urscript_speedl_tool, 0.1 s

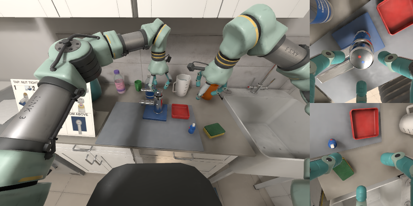R 211 265 365, -1 95 31, 67 -23 71, 66, tips 0 -41 146, 36 21 147, -36 21 147. L 18 307 468, 2 100 6, 99 -1 -14, 57, tips 0 37 147, 32 -18 147, -32 -18 147. Base. Head -1 42. Camera 529, 0 68 74, 100 0 0

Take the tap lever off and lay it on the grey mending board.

speedl(in_tool([0.000, 0.000, 0.000, 0.00, 0.00, 0.00]), a=5) # right
rq_move(135) # right
set_thumb([0.000, 0.000, 0.000]) # right
set_index([0.000, 0.000, 0.000]) # right
set_middle([0.000, 0.000, 0.000]) # right
speedl(in_tool([0.005, 0.002, 0.074, 0.00, -0.04, -0.01]), a=5) # left
rq_move(168) # left
set_thumb([0.000, -0.025, 0.000]) # left
set_index([-0.027, 0.016, 0.000]) # left
set_middle([0.026, 0.015, 0.000]) # left
set_base([0.000, 0.000, 0.00])
set_head([0.00, 0.00])
